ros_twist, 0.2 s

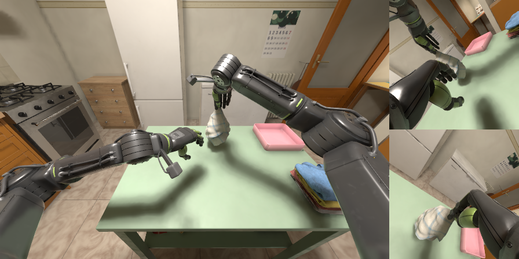R 635 -86 1055, 15 -11 -98, 99 -6 16, 0, tips 11 56 119, 21 42 123, 3 61 125, -13 48 122, -27 50 109. L 458 14 966, 36 -28 -89, -65 62 -45, 50, tips 15 -15 124, 21 -79 125, 4 -79 126, -12 -80 122, -27 -82 109. Base. Camera 111 3 1309, 81 2 -58, 2 -100 0

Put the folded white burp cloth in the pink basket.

right_twist: {linear: {x: -0.004, y: 0.021, z: 0.004}, angular: {x: 0.11, y: -0.02, z: -0.30}}
right_gripper: {position: 0.000}
right_thumb: {thumb_x: 0.000, thumb_y: 0.000, thumb_z: 0.000}
right_index: {index_x: 0.000, index_y: 0.000, index_z: 0.000}
right_middle: {middle_x: 0.000, middle_y: 0.000, middle_z: 0.000}
right_ring: {ring_x: 0.000, ring_y: 0.000, ring_z: 0.000}
right_little: {little_x: 0.000, little_y: 0.000, little_z: 0.000}
left_twist: {linear: {x: -0.024, y: -0.007, z: 0.004}, angular: {x: 0.38, y: -0.19, z: -0.04}}
left_gripper: {position: 0.050}
left_thumb: {thumb_x: 0.000, thumb_y: 0.000, thumb_z: 0.000}
left_index: {index_x: 0.000, index_y: 0.000, index_z: 0.000}
left_middle: {middle_x: 0.000, middle_y: 0.000, middle_z: 0.000}
left_ring: {ring_x: 0.000, ring_y: 0.000, ring_z: 0.000}
left_little: {little_x: 0.000, little_y: 0.000, little_z: 0.000}
cmd_vel: {linear: {x: 0.000, y: 0.000}, angular: {z: 0.00}}
